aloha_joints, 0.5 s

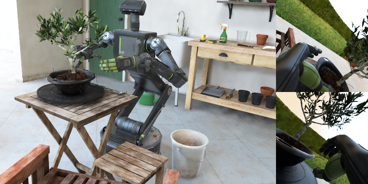R joints 26 62 -47 142 -24 -51 80, 461 -159 874, 79 22 -57, 55 16 82, 46, tips 15 17 125, 21 77 125, 4 78 125, -13 78 121, -27 79 109. L joints 32 49 -15 108 79 -38 69, 555 193 957, 25 -96 -15, -97 -25 0, 96, tips 15 12 123, 21 -104 125, 4 -107 126, -13 -106 122, -28 -103 103. Torso joints 245. Camera 1683 1169 1268, -79 -53 -31, -57 82 6
[0.554, 0.864, -0.256, 1.887, 1.387, -0.672, 1.198, 1.00, 0.015, 0.012, 0.123, 0.021, -0.104, 0.125, 0.004, -0.107, 0.126, -0.013, -0.106, 0.122, -0.028, -0.103, 0.103, 0.447, 1.086, -0.814, 2.479, -0.424, -0.888, 1.394, 0.48, 0.015, 0.017, 0.125, 0.021, 0.077, 0.125, 0.004, 0.078, 0.125, -0.013, 0.078, 0.121, -0.027, 0.079, 0.109, 0.245]

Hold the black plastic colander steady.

done
